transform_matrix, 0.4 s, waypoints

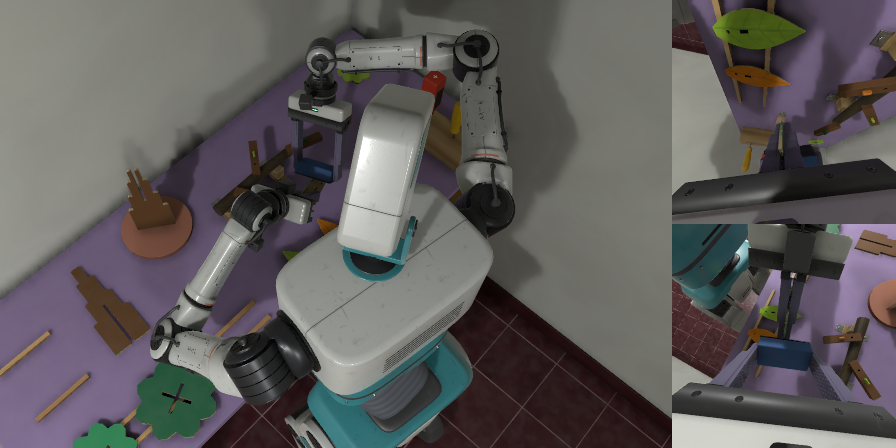R 412 -136 188, -32 29 -90, 88 44 -18, 89. L 380 -99 148, 20 -68 -70, 88 44 -18, 3. Base. Camera -269 353 1422, 38 -31 -87, -60 -80 2
right matrix: -0.345 0.881 -0.324 0.412 0.851 0.439 0.287 -0.136 0.395 -0.176 -0.901 0.188; gripper: 0.089
left matrix: -0.434 0.879 0.197 0.380 0.584 0.441 -0.682 -0.099 -0.686 -0.181 -0.705 0.148; gripper: 0.003
base: 0.000 0.000 0.000

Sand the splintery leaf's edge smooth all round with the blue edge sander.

right matrix: -0.342 0.881 -0.327 0.406 0.849 0.439 0.295 -0.127 0.403 -0.177 -0.898 0.190; gripper: 0.079
left matrix: -0.427 0.878 0.214 0.381 0.560 0.443 -0.700 -0.098 -0.710 -0.179 -0.682 0.152; gripper: 0.000
